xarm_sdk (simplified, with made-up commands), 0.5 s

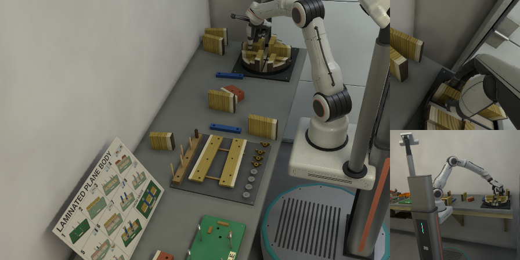R 508 -565 956, 15 -1 -99, -1 -100 0, 36, tips 21 38 177, 33 95 178, 9 95 178, -14 57 90, -31 57 81. Base. Camera 55 1338 2164, 30 -67 -68, -94 -32 -9
arm.set_servo_cartesian([507.6, -564.8, 956.1, 179.7, -8.8, -0.8])
arm.set_gripper_position(223)
arm.move_thumb(21.3, 37.9, 176.6)
arm.move_index(33.5, 95.3, 178.4)
arm.move_middle(8.7, 94.7, 178.0)
arm.move_ring(-13.9, 57.4, 90.4)
arm.move_little(-31.1, 56.8, 80.9)
base.move(0.0, 0.0, 0.0)

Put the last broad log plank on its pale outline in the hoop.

arm.set_servo_cartesian([507.7, -564.4, 970.2, 179.7, -8.8, -0.8])
arm.set_gripper_position(225)
arm.move_thumb(21.4, 37.6, 176.6)
arm.move_middle(8.7, 94.8, 178.0)
arm.move_ring(-13.9, 57.3, 93.7)
arm.move_little(-30.4, 55.6, 84.3)
